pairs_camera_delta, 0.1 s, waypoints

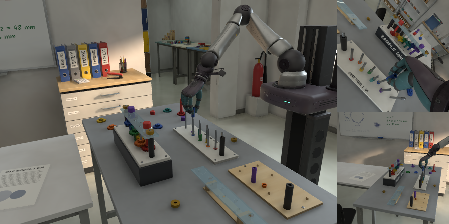R 114 -5 1187, 4 94 34, -77 24 -59, 7, tips 16 36 124, 21 58 125, 4 58 125, -13 53 122, -27 55 109. Base. Camera 532, -4 -94 -34

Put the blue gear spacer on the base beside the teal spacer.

position x=+0 y=+8 z=+4 rotation rx=-0.1 ry=+0.1 rz=-0.2 grip=-7 thumb thumb_x=-1 thumb_y=+6 thumb_z=-2 index index_x=+0 index_y=-4 index_z=-1 middle middle_x=-1 middle_y=-2 middle_z=-1 ring ring_x=+0 ring_y=+1 ring_z=+0 little little_x=+0 little_y=+0 little_z=+0 | base forward=+0 left=+0 turn_left=+0.0
